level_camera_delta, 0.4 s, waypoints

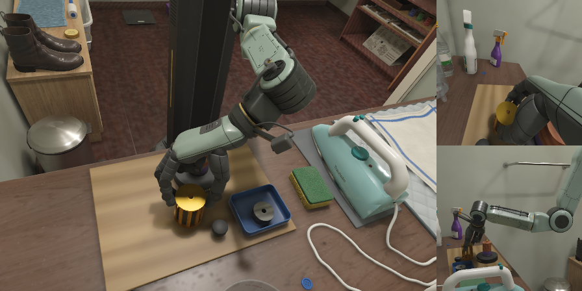R 18 456 269, -3 93 -37, -100 0 8, 51, tips 20 21 149, 31 91 150, 8 91 150, -13 49 77. Camera 532, 11 74 66, 99 -15 0

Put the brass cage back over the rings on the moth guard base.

R500466500500500500484t501513498i500493499m500493498r500500495
